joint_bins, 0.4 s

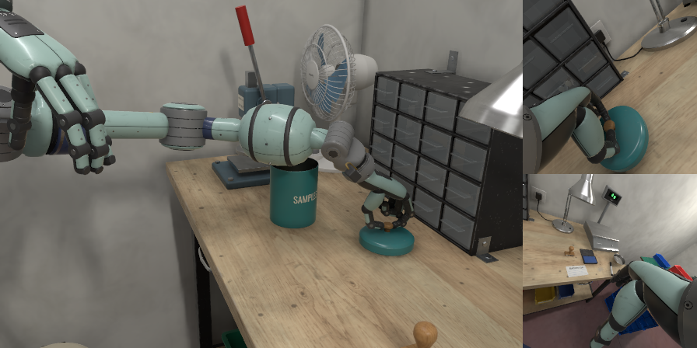R joints 140 11 -91 109 -78 88 -82, 379 67 344, 0 0 -100, 100 0 0, 96, tips 15 -12 123, 21 106 124, 4 106 125, -13 107 122. L joints 62 67 -57 65 55 -57 37, 615 647 32, 3 3 -100, -81 -58 -4, 6, tips 18 -31 106, 19 -61 108, 6 -44 65, -10 -41 57. Torso joints 402. Camera 767 -264 496, -40 84 -36, 90 43 0

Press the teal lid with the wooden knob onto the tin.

128 128 128 128 128 128 128 255 128 128 128 128 128 128 128 128 128 128 128 128 146 142 130 151 126 96 140 0 128 128 128 128 128 128 128 127 126 128 127 127 128
